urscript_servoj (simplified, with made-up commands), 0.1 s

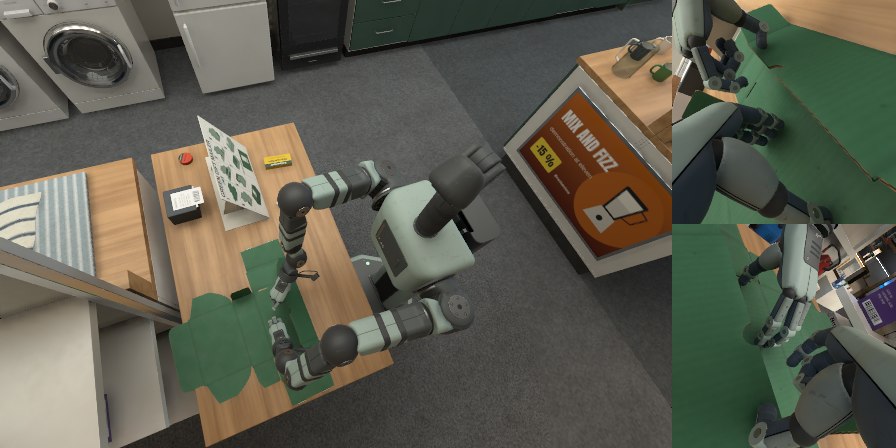R joints 113 -6 9 112 -19 38 -37, 457 -38 43, 11 7 -99, 78 61 13, 28, tips 13 11 91, 13 67 91, 5 37 63, -9 34 56. L joints 100 -6 -11 77 -50 -10 -70, 493 69 13, 6 -2 -100, -1 100 -2, 81, tips 12 8 102, 18 -89 104, 3 -90 105, -11 -90 102. Torso joints 771. Base. Camera 452 197 1197, -23 -35 -91, -93 36 9
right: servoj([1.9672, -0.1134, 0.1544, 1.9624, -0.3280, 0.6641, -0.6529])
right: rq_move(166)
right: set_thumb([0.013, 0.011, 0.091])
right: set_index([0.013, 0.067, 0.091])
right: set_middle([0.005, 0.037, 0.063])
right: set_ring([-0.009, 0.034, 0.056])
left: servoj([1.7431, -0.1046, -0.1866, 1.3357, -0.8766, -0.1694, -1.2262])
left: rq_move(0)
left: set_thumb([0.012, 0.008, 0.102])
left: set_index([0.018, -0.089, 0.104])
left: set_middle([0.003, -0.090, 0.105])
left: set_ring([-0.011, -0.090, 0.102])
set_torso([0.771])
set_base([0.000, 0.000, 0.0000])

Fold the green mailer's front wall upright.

right: servoj([1.9410, -0.1110, 0.1474, 1.9235, -0.3400, 0.6564, -0.6638])
right: rq_move(173)
right: set_thumb([0.009, 0.013, 0.090])
right: set_middle([0.006, 0.037, 0.063])
left: servoj([1.6932, -0.0995, -0.1862, 1.2922, -0.8590, -0.1948, -1.2167])
left: rq_move(35)
left: set_thumb([0.017, 0.006, 0.103])
left: set_middle([0.008, -0.084, 0.107])
set_torso([0.769])
set_base([0.000, 0.000, 0.0002])
